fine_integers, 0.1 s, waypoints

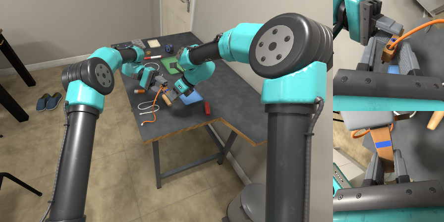R 640 -10 959, 0 58 -82, 81 -47 -34, 21. L 676 42 984, -55 -82 -16, -25 34 -90, 41. Camera 49 2 1500, 67 2 -74, 3 -100 0
63960,-1020,95908,-22837,-11741,-3763,2074,67581,4223,98411,-1819,-19985,14996,4075

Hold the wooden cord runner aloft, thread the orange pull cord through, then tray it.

63960,-1016,95913,-22806,-11819,-3770,53,69993,2579,97051,-2241,-20121,15312,4075
